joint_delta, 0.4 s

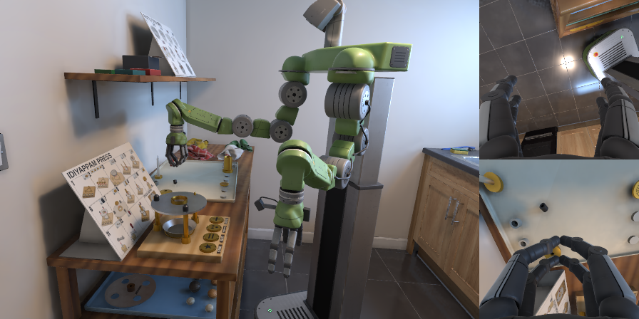R joints 17 14 68 26 127 139 -43, 575 -347 988, 0 0 -100, -89 45 0, 0, tips 19 -5 146, 18 8 146, -18 6 146, -18 -6 146. L joints 38 -34 83 66 65 -154 80, 357 410 950, 0 0 -100, -61 -79 0, 126, tips 18 74 147, 18 -74 146, -18 -74 147, -18 74 147. Torso joints 739. Base. Camera 672 1018 1378, -27 -93 -26, -96 27 4

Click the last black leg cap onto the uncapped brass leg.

R508513463535483521652500t500502499i500497498m500495498r500505498 L500500500500500500500499t500500500i500499500m500500500r500500500 B500500500
